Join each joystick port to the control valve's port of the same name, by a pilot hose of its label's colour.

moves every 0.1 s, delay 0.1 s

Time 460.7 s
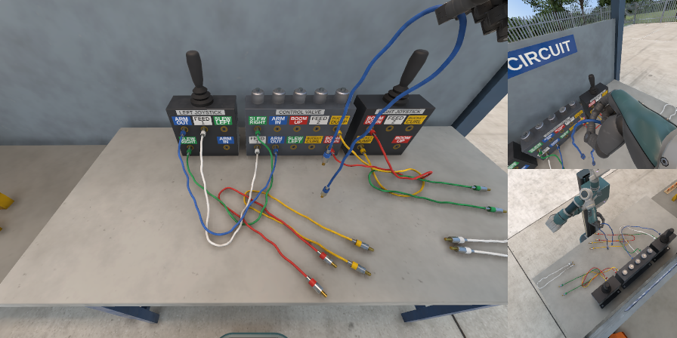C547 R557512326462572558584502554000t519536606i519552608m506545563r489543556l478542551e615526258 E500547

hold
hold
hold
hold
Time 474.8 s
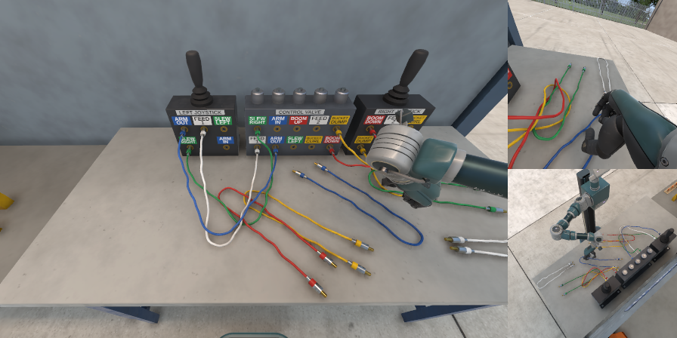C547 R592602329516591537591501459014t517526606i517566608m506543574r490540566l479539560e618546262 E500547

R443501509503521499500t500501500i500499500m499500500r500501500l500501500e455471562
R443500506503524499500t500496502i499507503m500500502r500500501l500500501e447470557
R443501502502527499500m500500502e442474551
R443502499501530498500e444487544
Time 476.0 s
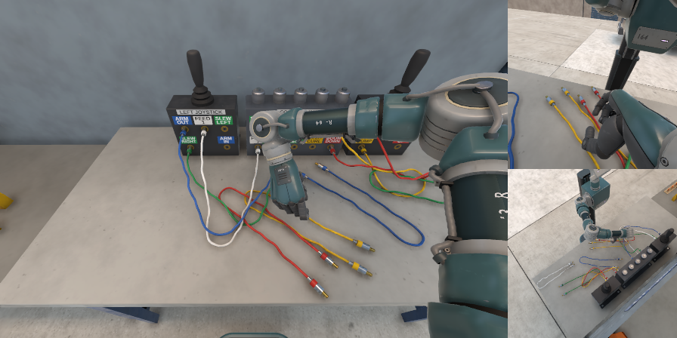C547 R530607316547588494484502401012t518528607i518566608m506543574r490540566l478539560e573537308 E500547

R493514451500535501500e535504482
R497514452500532501500e541508477
R499512457500528501500
R500510464500523501500
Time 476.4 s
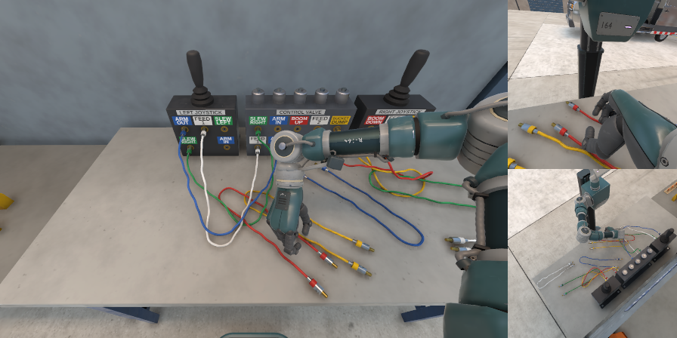C547 R527613296539588473440502420012t518528607i518566608m506543574r490540566l478539560e586540302 E500547

R500508474500516501500
R500505483500510500500
R500503492500505500500
hold
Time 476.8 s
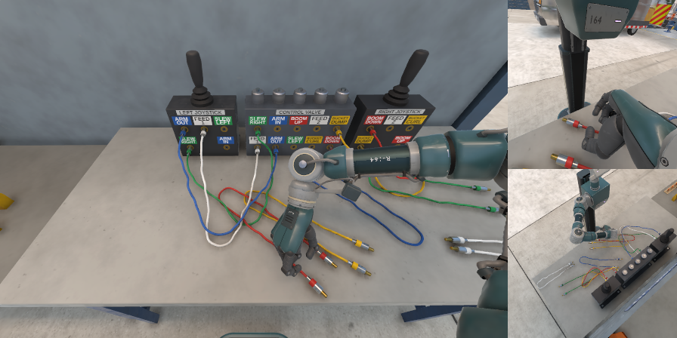C547 R527616286533588465425502434012t518528607i518566608m506543574r490540566l478539560e595542295 E500547

hold
hold
R504503493
R509508487
R513516484501498500500
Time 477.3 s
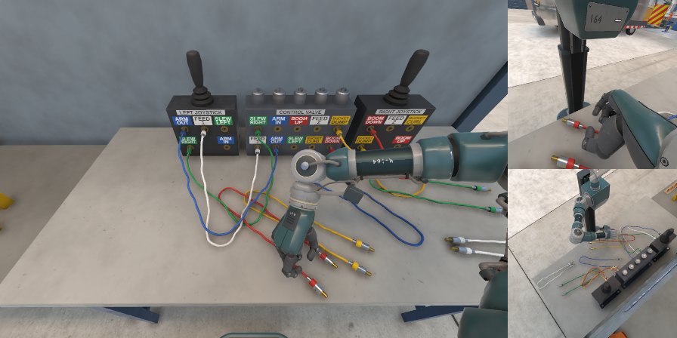C547 R528617285532588465425501434012t518528607i518566608m506543574r490540566l478539560e597542294 E500547

R513522485501497500500
R510523488500497500500
R506520493
R503515497
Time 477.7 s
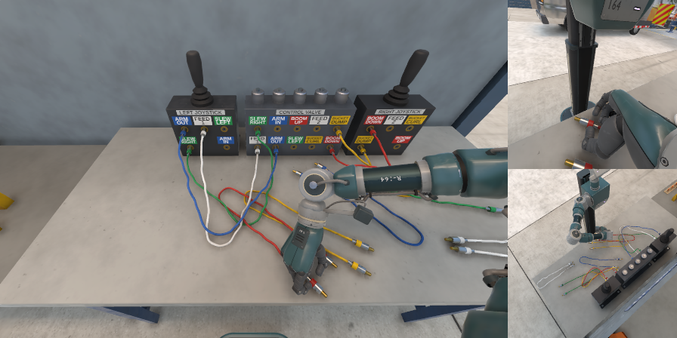C547 R533625280533588467427502432012t518528607i518566608m506543574r490540566l478539560e600546291 E500547

R501509498
R499504499
hold
hold
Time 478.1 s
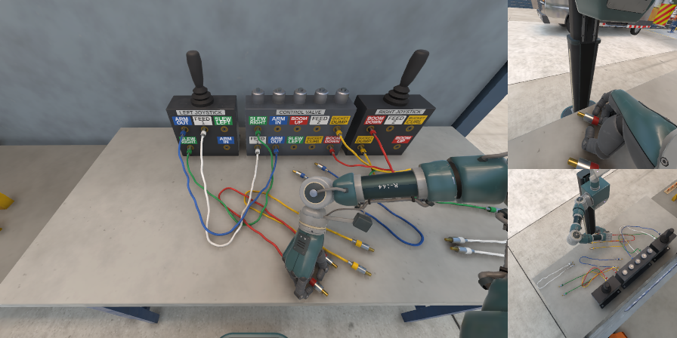C547 R534629279533588467427502432012t518528607i518566608m506543573r490540566l478539560e600549291 E500547

R500501499m500501502
Rt500503500i500497500
R499499499t500505500i500495500m500500502
R499498498
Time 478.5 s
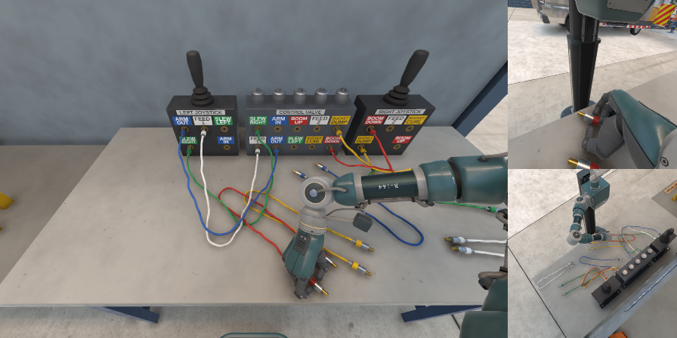C547 R534629279533588467427502432012t518528607i518566608m506544573r490540566l478539560e600549291 E500547

R499498498i501495500m500500501
Rt500502500i500500499
Ri500501500
Rt501508495i502490495m500500499r500500499l500500499
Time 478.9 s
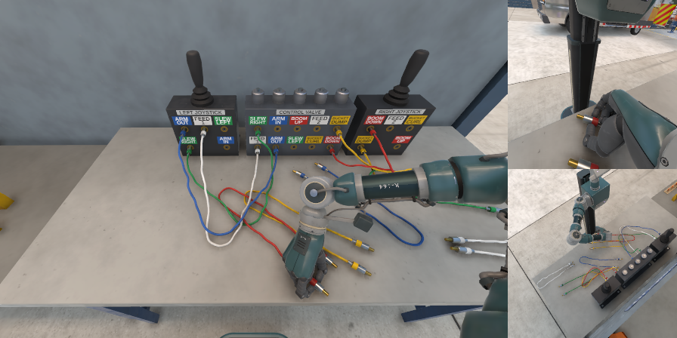C547 R534629279533588467427502432005t518532607i518561608m506543574r490540566l478539560e600548291 E500547

Rt502518488i504479487m500500497r500500497l501500497
Rt504526481i506474480
Rt503524484i505477483m500500497r500500497l501501497
R498499501t502522487i504478486m500500497r500500497l501501497
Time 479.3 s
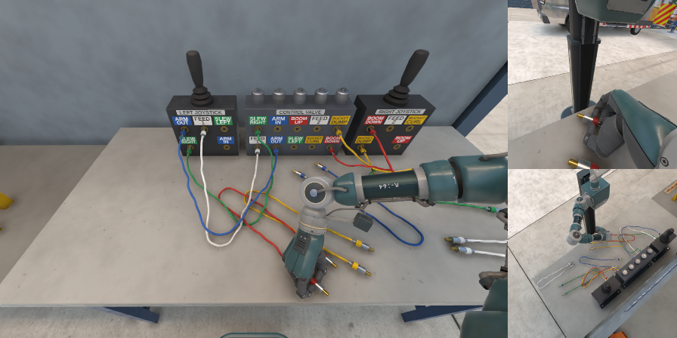C547 R534629279533588467427502432002t518534605i519559607m506543571r490540564l479539557e600548291 E500547

R495498503t502517490i504482489m500500497
R492497507t501513493i503485492m500500497r500500497l500500498
R488496510t501511493i503486492m500500497r500501497l500500498
R484497513m500500497l500500498
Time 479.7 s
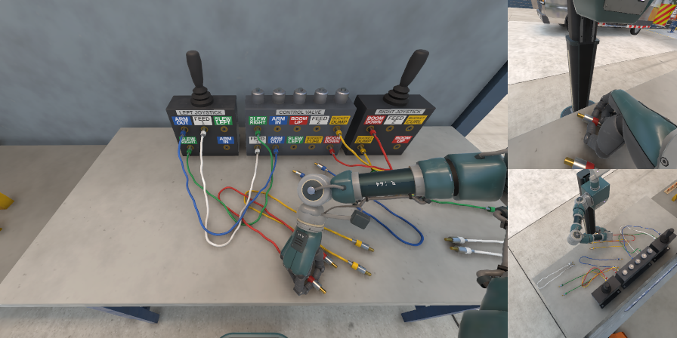C547 R533628281533588467427502432001t518535606i518559608m506544568r490540561l479540554e599548293 E500547

R481499516t501512493m500500497r500501497l500501498
R480500518
R479499519m500501498r500501498l500501499e479500516
R479499519e479500515
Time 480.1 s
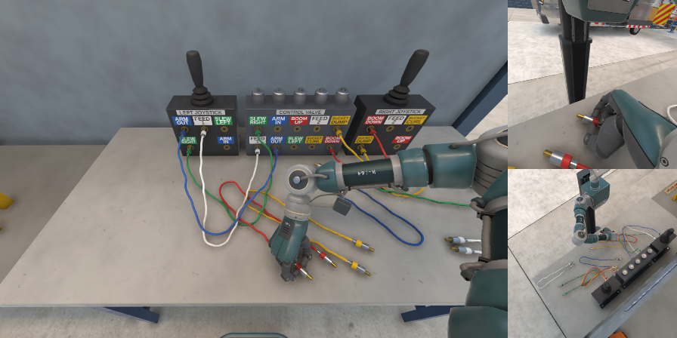C547 R526627287533588466427502432002t518534606i518558608m507544564r490541557l479541552e592549299 E500547

R479500519501500500500e480500514
R481501517m500501499r499502499l500501499
R484503514
R489504510
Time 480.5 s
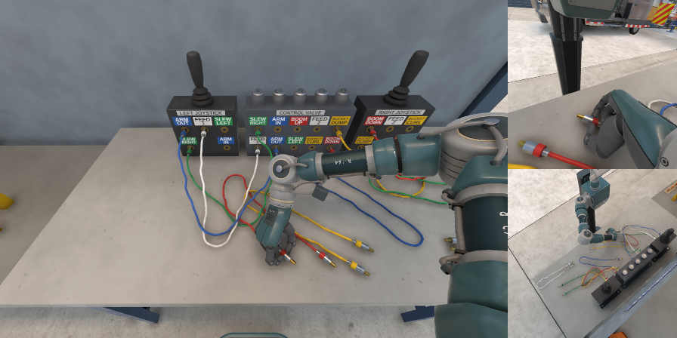C547 R517628295533588467427502432003t518534606i518558608m506545563r490542556l478541551e584549305 E500547

R493502506
R496501502
hold
hold
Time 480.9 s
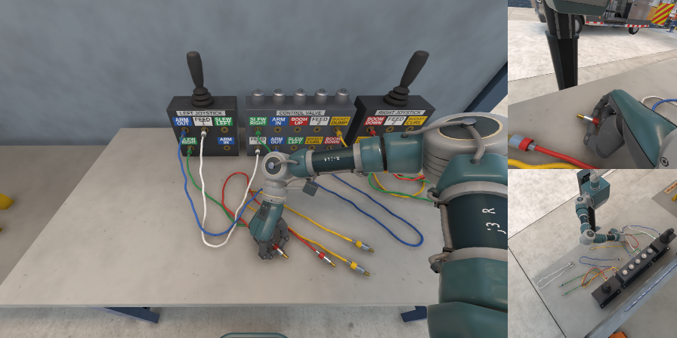C547 R514629299533588467427502432003t518534606i518558608m506545563r490543556l478542551e580550307 E500547

hold
Rt500506497i501493496
R499499499t501500500i500499500
R499498499t500499500i500501500
R499497499t500498500i500501500
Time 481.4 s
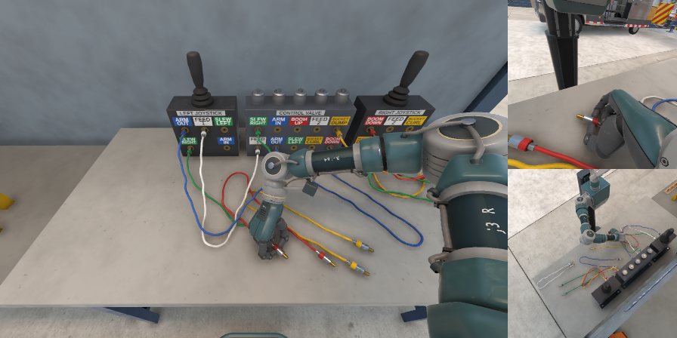C547 R514629299533588467427502432003t518534606i518559608m506545563r490543556l478542551e580550307 E500547

R500492499t500497500i500502499
R500487500t500497499i500502499
R500484501t499496500i499506500m500499504r500498504l500499503
R502485503500499500500m500498507r500499504
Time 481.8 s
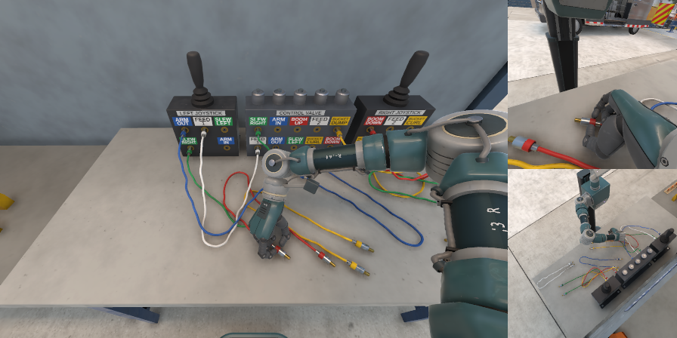C547 R514626299533588467427502432008t518531606i518561607m506545563r490543556l478542551e581549306 E500547

R506482508500494500500m500499508r500498507l501498506
R509479514500488500500i500501500m500499507r500500504l500499503
R511479518500478500500m500500505r500500504l500500503
R512480518500470499500r500500502l500500502
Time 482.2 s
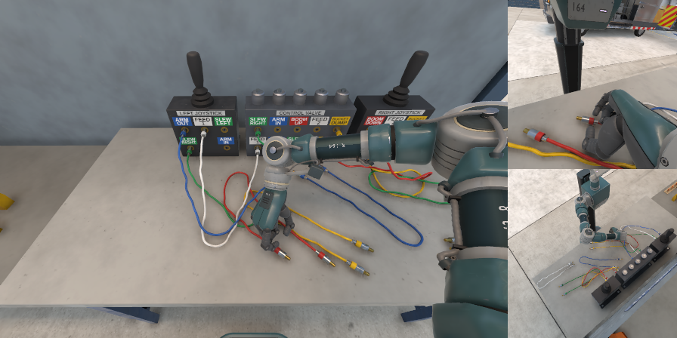C547 R517619303535589470433502426012t517528606i517566608m506544571r490541562l478540556e581545306 E500547

R512482518500464499500r500500502
R512484517500461500500r500500502
R513486516500460500500l501500501
R513488515500460499500r500499501e477480504
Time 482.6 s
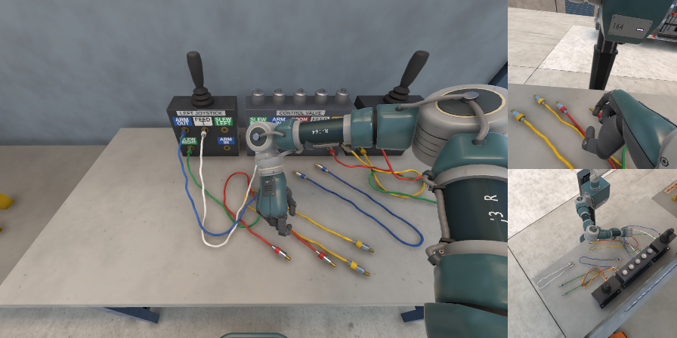C547 R523611311545589490476502403012t517528606i517566608m506543574r490541564l478540558e572541309 E500547

R512489515500459499500e479473501
R512489515500460499500r500499501l500499501e482467497
R513490515500460500500e491472494
R513491515500460500500e501480493
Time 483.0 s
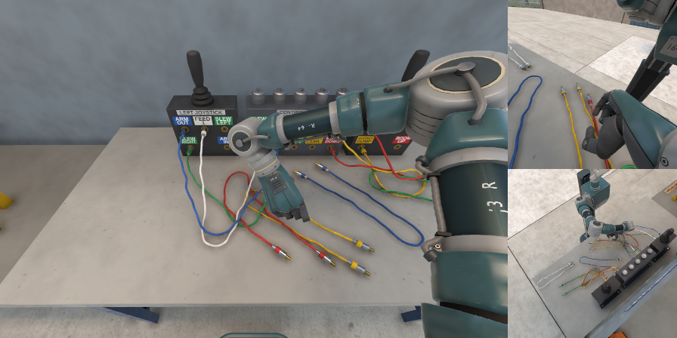C547 R529606319543588517533502406012t517528606i517566608m506543574r490540566l479540559e564530310 E500547

R513492515500460500500e509486492
R514493515500460500500e514488490
R513494515500460500500e521488487
R513494516500460500500e528488483
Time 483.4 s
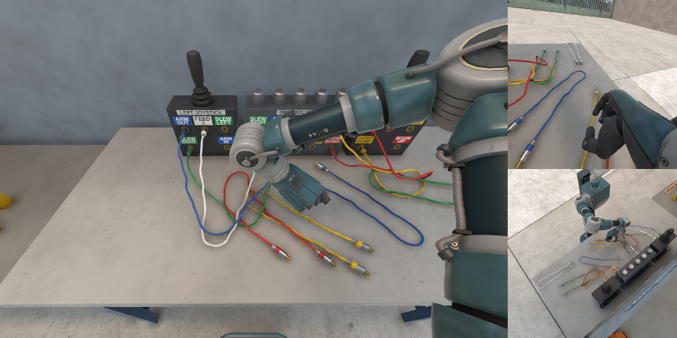C547 R534602327526588538580502440012t517528606i517566608m506543574r490540566l478539559e567522306 E500547

R514495517500460500500e533493480
R514496517500460500500e543500476
R514497518500461500500e548504471
R513498519500460500500e557519465
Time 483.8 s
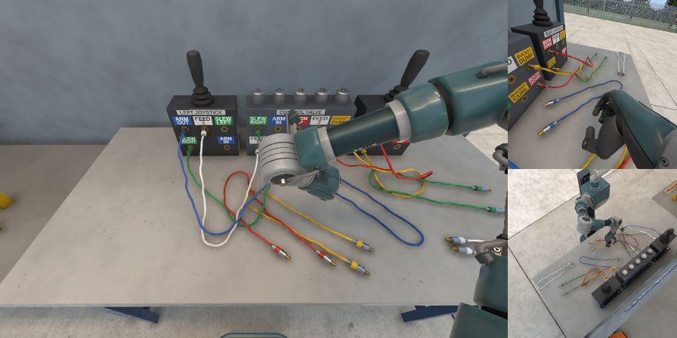C547 R539600335501589546600502494012t517528606i517566608m506543574r490540566l478539559e581519298 E500547

R512500521501460501500e564537458
R514503522501460501500e560541452
R515506525501460500500e549540451
R513512527501462500500e536538458
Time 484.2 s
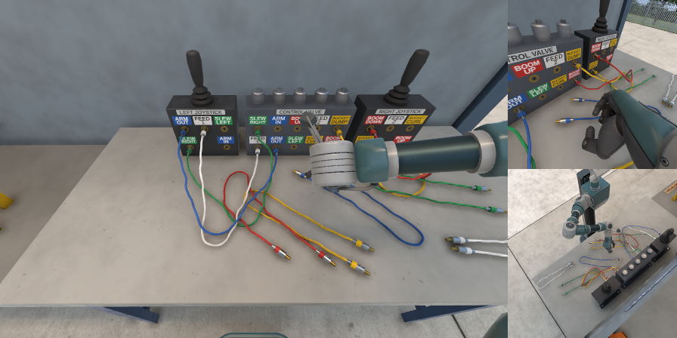C547 R544600343475589539587503550012t517528606i517566608m506543574r490540566l478539559e605530282 E500547

R511524527501473500500e520533477
R508534524501484501500
R502532516500493501500
R499524508
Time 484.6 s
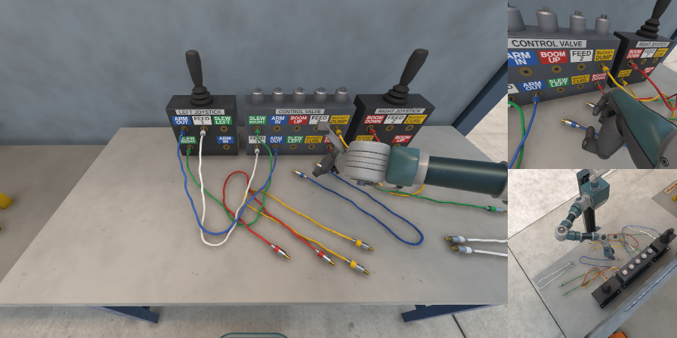C547 R548607353463589527561502579012t517528606i517566608m506543574r490540566l478539559e613543272 E500547

R499512502
R499505499
hold
hold
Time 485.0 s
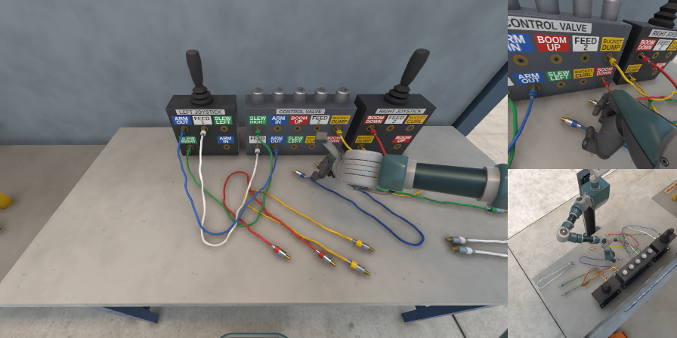C547 R548616356461588525558502581012t517528606i517566608m506543574r490540566l478539559e613545274 E500547

R493503505
R487508510
R482516512
R480522511501500500500
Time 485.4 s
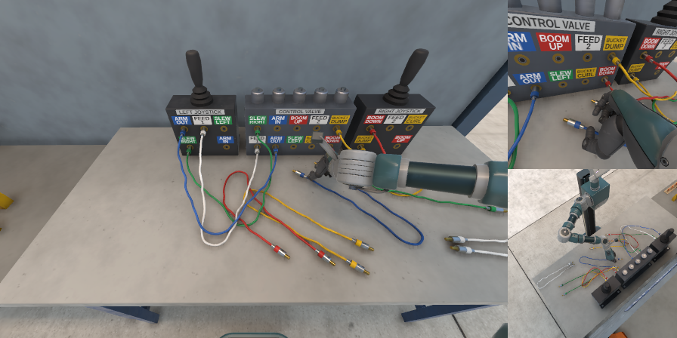C547 R546617358461588526558502581012t517528606i517566608m506543574r490540566l478539559e611545278 E500547

R484523507
R490520504
R495514501
R497510500
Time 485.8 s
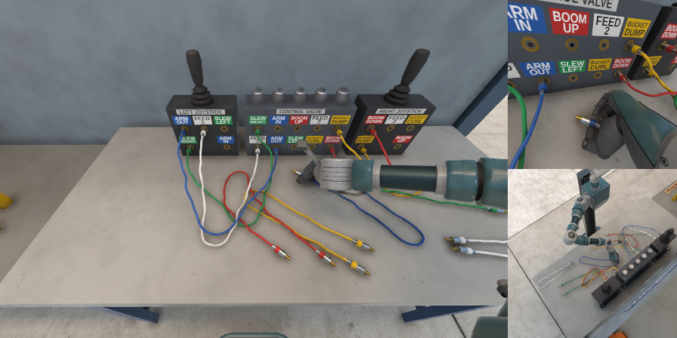C547 R540627362461588526558502581012t517528606i517566608m506543574r490540566l478539559e606550285 E500547

Rm500500501
hold
hold
R499500499t500505500i500496500
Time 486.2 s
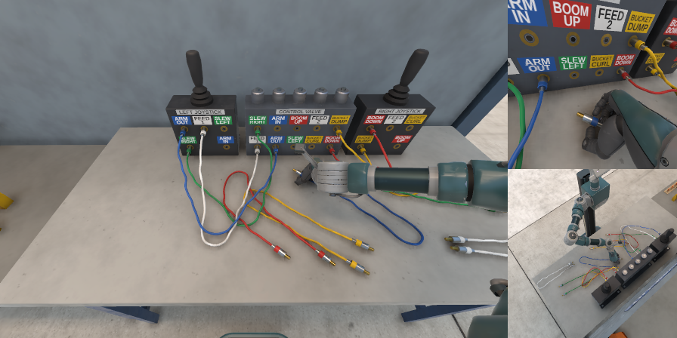C547 R539628363461588527558501581012t517528606i518566607m507543573r490540566l478539559e605551287 E500547

R499498499
R498498499i500495500
Ri500495500
Rt500502500
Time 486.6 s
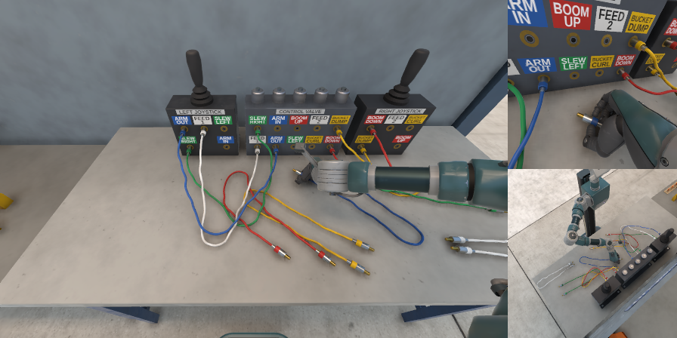C547 R539628362461588526558502581006t517532606i518562607m507543574r490540566l478539559e605551286 E500547

Rt501502498i501496498
R500499499t502514492i503486491m500500498r500500497l501501498
Rt503523485i505478484m500500497e500496500
Rt503519489i504483489m500500497r500500497l501501497
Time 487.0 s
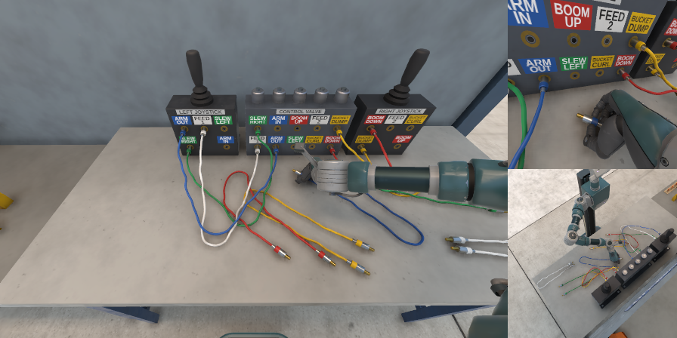C547 R539628362461588526558502581003t518533605i518559607m507543574r490540566l478539559e605551286 E500547

Rt503520489i504481488m500500497r500500497
Rt502516492i503484491m500500497r500500497l501500498
R499498499t501511495i503487494m500500497r500500497l500500498
R499495499i502487493m500500497r500500497l500500498
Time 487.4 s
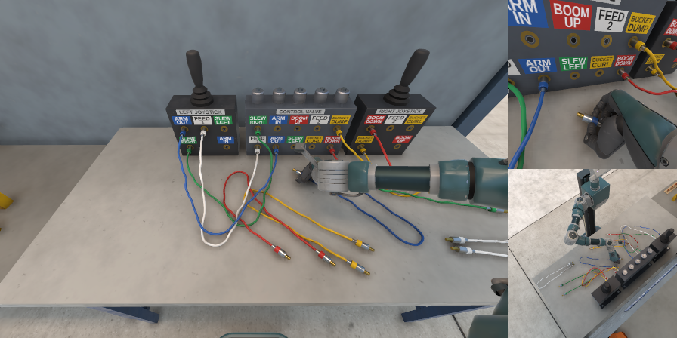C547 R539628362461588526558502581001t518535605i519559607m507543570r490540562l479540556e605550286 E500547

R499490500m500500497l500500498
R500484500t503513493m500500497r500501497l500501498
R499477499
R498469498m500501497r500501498l500501498
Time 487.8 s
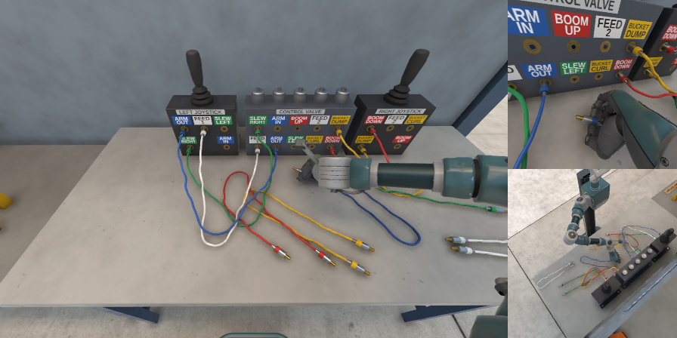C547 R539624362461588526558502581002t516534606i521558608m507544566r490540559l479540553e605548286 E500547

R497463497499500500500
R495457494498502501500
R493453492496503503500m500501499r500501499l500501499e503476491
R490449490494504504500t504513492
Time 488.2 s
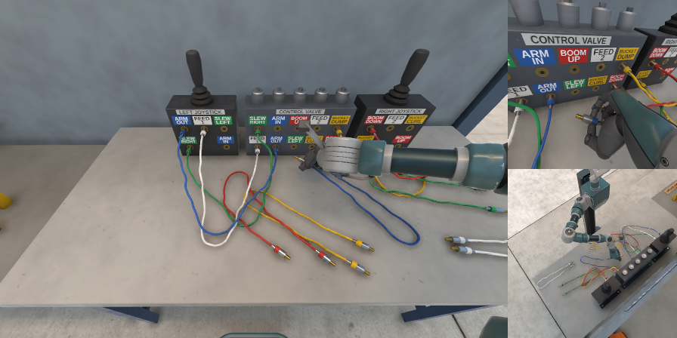C547 R538610361460588526559503580002t517534606i521558608m507544563r490541557l478541552e607542282 E500547

R488448489494506504500t504516490i501484490
R483449488494507504500t505519488i502482487r499502499
R479451487495507504500t504522486i503479485e489474502
R474453486497508502500t504524484i505477483
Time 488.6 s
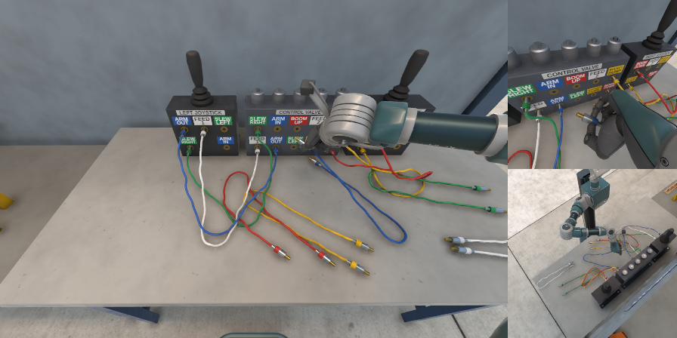C547 R534589357457587522565513575002t518534606i519558607m507545563r490542556l478542551e606532281 E500547

R469455485499508501500t503526482i506475481
R465458486499509500500
R462460487499510500500
R460462488500511500500t503525484i506476482
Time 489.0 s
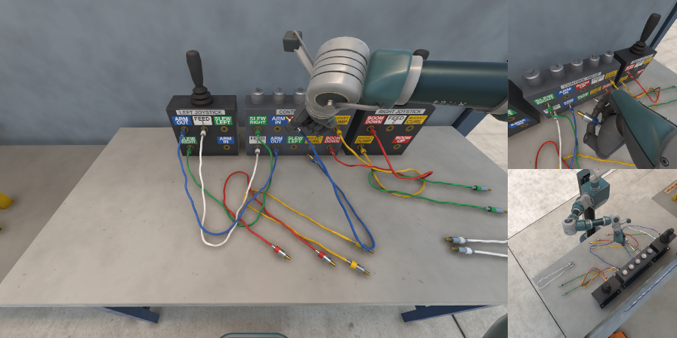C547 R522570351457587525573517566002t519535605i518558607m507545563r489543556l478542551e597519285 E500547

R458464488500512500500t503523485i505477483e457467513
R456466489500512500500t502519489i504481487m500500498r500501499l500500499e452468511
R453469489500511500500t502515492i504484490m500501498r500501498
R451475490500511500500m500500499r500500499
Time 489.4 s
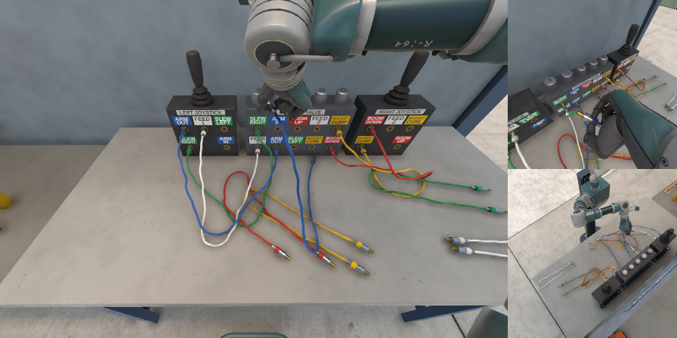C547 R505554347462587531583518552002t519535606i519559608m507545562r489544555l478542551e579506290 E500547

R449480491500511499500t502518489i504481487m500500501
R446488492500510500500t503521487i505479485r500500501l501500501
R444497494500509500500t503524484i506477482r500500501
R445506495500508501500t503526482i506475480
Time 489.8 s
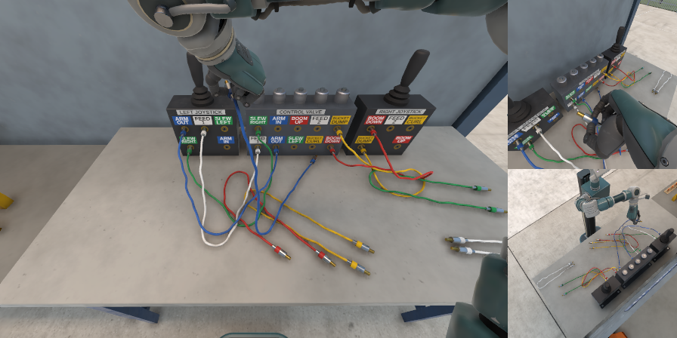C547 R484546344468587537591517539002t519535606i518558608m507545562r490543555l478542550e555498294 E500547

R446513497500507502500i506475479
R449519499500507503500e449517511
R455526502499507504500e455526514
R468536507499509505500e468536520
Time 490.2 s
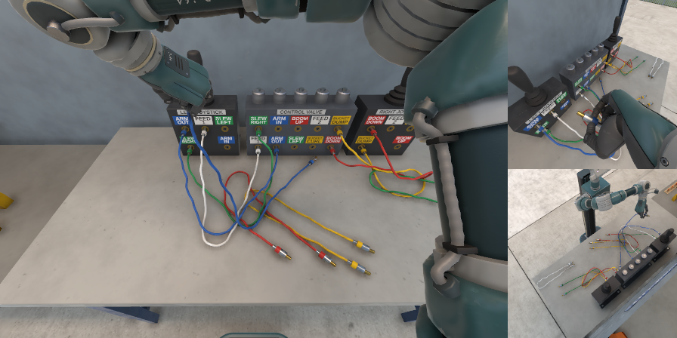C547 R462551343470587540594520528002t519535605i519558608m507546562r490543556l478542551e531501298 E500547

R485542511499511506500e484538521
R507545514500511506500e505539523
R524544515500510505500e521537522
R533542514500509505500t503524484i506476481e529534520
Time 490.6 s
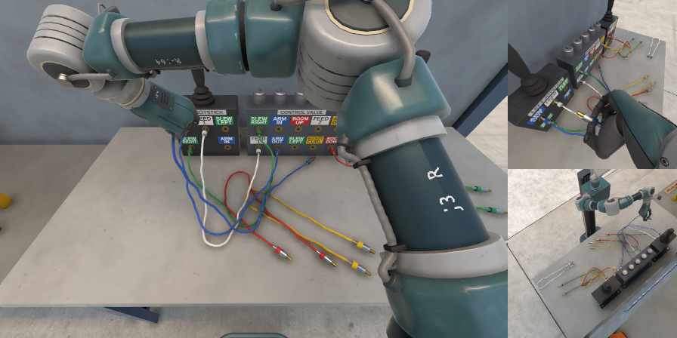C547 R455568347470585543595527513002t519535605i519559608m507546562r490543556l478542551e524516306 E500547

R533542514500507505500t502520488i505479485m500500499r500501499l500500499e531531516
R529544514500505504500t502516491i504483488m500501498r500501498e529529512
R524546514499503504500t501512494i503486491m500500499e524534511
R518547516500503503500t501511495i503487492r500500499
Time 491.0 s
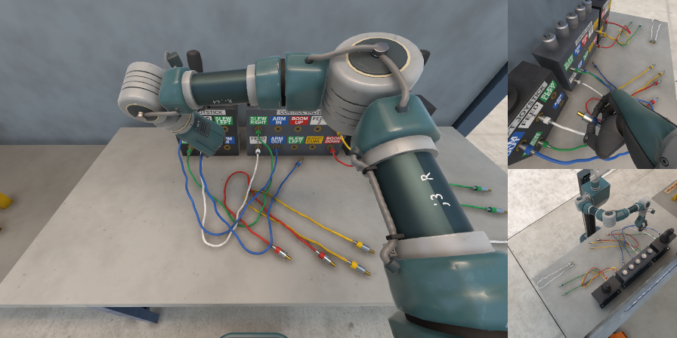C547 R468586354469583546594533503002t519535606i518558608m507546561r490544555l478542550e536529313 E500547

R513548519500502503500m500499501r500500501
R507546523t501513493l501500501
R503542526t501516491i503484489m500500501r500499501
R500534526t502519489i504482487m500500501
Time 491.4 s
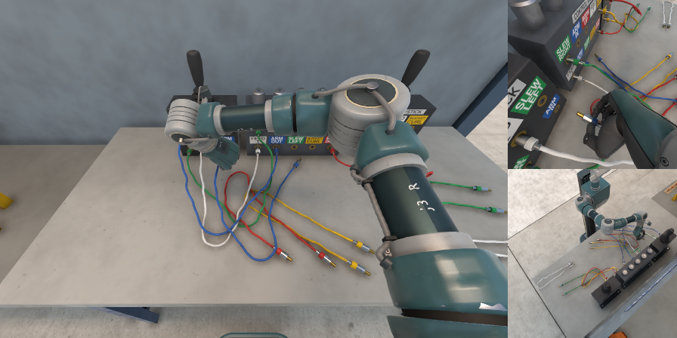C547 R474606363467582547593537500003t519534606i518558608m507545561r490544555l478542550e541542316 E500547

R499525523t503522487i505479484
R498516517t503524484i504477481
R498509510t504526482i506475479
R499504504
